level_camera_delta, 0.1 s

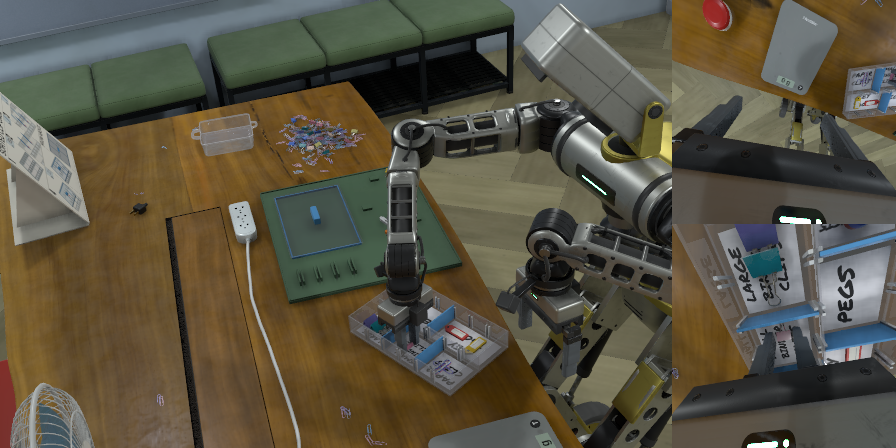R 18 1220 1303, 0 100 0, 73 0 68, 25. L 226 957 995, 0 100 0, -37 0 93, 110. Base. Camera 1238, -6 57 82, 99 10 0

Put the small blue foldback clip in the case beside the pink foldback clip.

R500486500 L500500500 B500500500
